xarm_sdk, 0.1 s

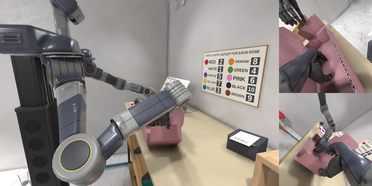R 454 -178 159, 21 29 -93, 5 95 31, 60, tips 15 11 124, 21 84 125, 4 88 125, -12 88 122, -28 88 109. L 478 19 18, 9 -1 -100, -4 100 -1, 48, tips 15 -15 125, 21 -78 126, 4 -78 125, -13 -78 121, -27 -80 109. Base. Camera 229 -733 414, 19 96 -21, 98 -20 -2
right.set_servo_cartesian([453.7, -177.9, 159.1, 161.6, 10.7, 173.6])
right.set_gripper_position(529)
right.move_thumb(14.9, 11.5, 124.2)
right.move_index(20.9, 84.3, 125.4)
right.move_middle(4.2, 88.1, 125.2)
right.move_ring(-12.2, 88.3, 121.5)
right.move_little(-27.7, 88.0, 109.1)
left.set_servo_cartesian([477.6, 19.1, 18.2, -179.2, 5.0, -177.5])
left.set_gripper_position(424)
left.move_thumb(14.9, -15.0, 124.5)
left.move_index(21.0, -78.1, 125.9)
left.move_middle(3.8, -77.6, 125.2)
left.move_ring(-12.5, -77.9, 121.3)
left.move_little(-27.5, -80.1, 109.2)
base.move(0.0, 0.0, 0.0)

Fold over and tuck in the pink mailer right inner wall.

right.set_servo_cartesian([447.5, -206.9, 145.4, 155.0, 14.4, 174.2])
right.set_gripper_position(394)
right.move_thumb(14.9, 15.5, 124.2)
right.move_index(20.9, 74.3, 125.4)
right.move_middle(4.2, 76.1, 125.2)
right.move_ring(-12.2, 76.3, 121.5)
right.move_little(-27.8, 76.5, 109.4)
left.set_servo_cartesian([477.3, 23.3, 3.3, -180.8, 4.9, -177.6])
left.set_gripper_position(397)
left.move_thumb(16.9, -17.1, 124.8)
left.move_index(21.1, -75.4, 126.4)
left.move_middle(3.8, -77.8, 125.2)
left.move_little(-27.7, -80.1, 109.5)
base.move(0.0, -0.2, 0.0)
